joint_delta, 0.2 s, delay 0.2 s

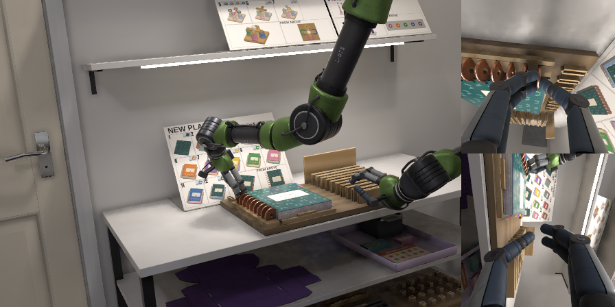R joints -96 -5 85 -51 -89 88, 268 139 902, 99 16 1, -4 18 98, 9, tips 0 -14 145, 12 12 147, -12 12 146. L joints 26 20 69 38 -67 151, 592 348 850, -7 -40 -91, 100 -7 -5, 0, tips 0 9 145, 12 -8 146, -12 -8 146. Torso joints 697. Base. Camera -792 1000 1295, 89 -41 -21, -43 -90 -8

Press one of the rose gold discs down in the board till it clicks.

R500500500500500500501t500500500i500500500m500500500 L500500504499497502501t500489495i500510496m500509496 B500500500
